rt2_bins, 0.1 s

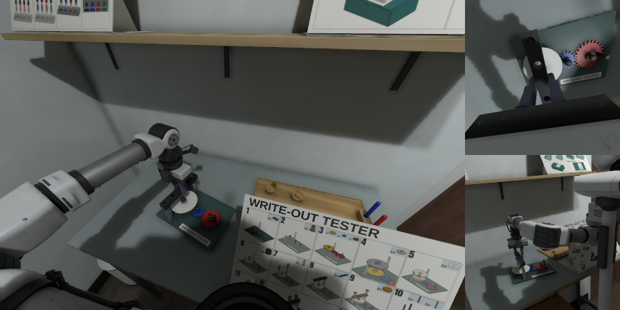R 595 269 1012, 0 0 -100, -34 -94 0, 23. Base. Camera 254 15 1474, 77 14 -62, 17 -98 0

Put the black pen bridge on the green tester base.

0 128 128 128 128 128 128 254 128 128 128
